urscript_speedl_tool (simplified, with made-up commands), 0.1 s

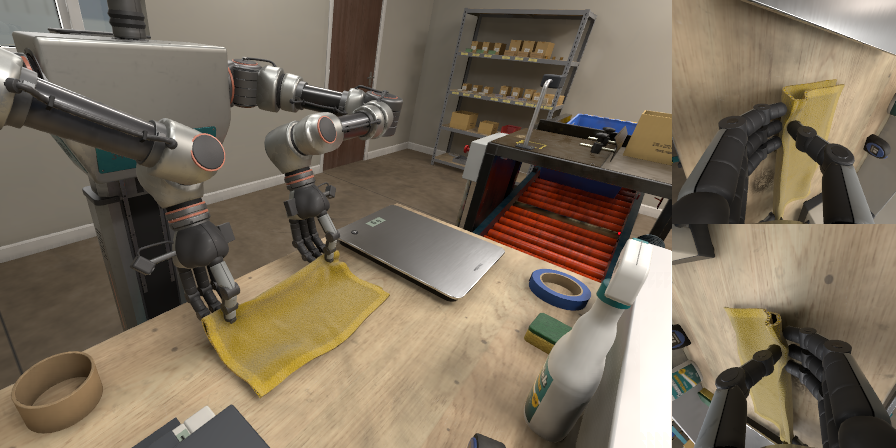R -146 393 422, 36 89 -29, -69 46 56, 4, tips 0 -11 146, 23 8 147, 0 10 147, -23 7 146. L 5 392 608, 36 89 -29, 69 -46 -55, 5, tips 0 13 146, 23 -6 146, 0 -9 148, -23 -8 146. Camera 445, 4 46 89, 100 -8 0

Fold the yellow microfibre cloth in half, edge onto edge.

right: speedl(in_tool([0.000, 0.077, 0.008, 0.23, 0.00, -0.02]), a=5)
right: rq_move(255)
right: set_thumb([0.000, 0.000, 0.000])
right: set_index([0.000, 0.000, 0.000])
right: set_middle([0.000, 0.000, 0.000])
right: set_ring([0.000, 0.000, 0.000])
left: speedl(in_tool([0.001, -0.086, 0.008, -0.24, -0.05, -0.02]), a=5)
left: rq_move(255)
left: set_thumb([0.000, 0.000, 0.000])
left: set_index([0.000, 0.000, 0.000])
left: set_middle([0.000, 0.000, 0.000])
left: set_ring([0.000, 0.000, 0.000])
